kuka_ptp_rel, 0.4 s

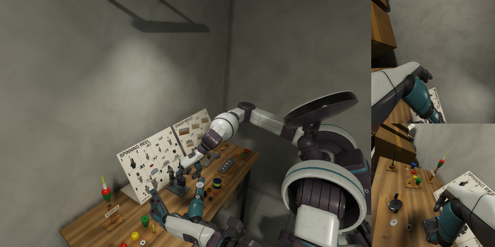R joints 132 19 -91 113 64 -64 54, 641 210 129, 4 3 -100, 69 73 5, 16, tips 24 32 134, 26 84 135, 9 55 93. L joints 29 43 74 134 89 -75 100, 451 531 409, 68 -72 12, -72 -65 24, 119, tips 21 14 152, 30 -130 154, 6 -130 154. Torso joints 294. Base. Camera 170 866 817, 54 -73 -41, -81 -58 -3

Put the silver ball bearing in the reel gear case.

R: PTP_REL {A1 -2.66, A2 0.88, A3 -1.15, A4 -1.80, A5 7.23, A6 9.29, A7 -19.52}
R: GRIP(17.4)
R: SET_thumb({thumb_x 0.0, thumb_y 0.1, thumb_z -1.1})
L: PTP_REL {A1 0.03, A2 0.11, A3 0.01, A4 0.00, A5 0.00, A6 0.00, A7 0.10}
